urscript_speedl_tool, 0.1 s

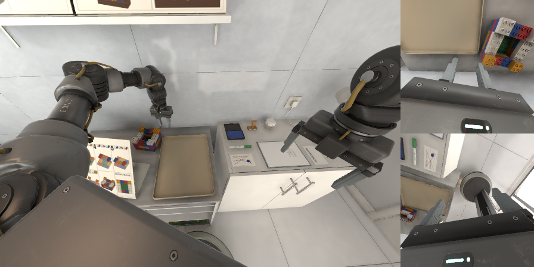R 263 284 167, 0 100 0, 60 0 -80, 110. L -209 541 584, 0 100 1, -99 0 15, 42. Base. Camera 688, 0 73 68, 100 0 0

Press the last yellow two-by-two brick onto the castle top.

speedl(in_tool([0.000, 0.000, 0.000, 0.00, 0.00, 0.00]), a=5) # right
rq_move(0) # right
speedl(in_tool([0.008, -0.196, -0.033, 0.00, 0.00, 0.00]), a=5) # left
rq_move(157) # left
set_base([0.000, 0.000, 0.00])
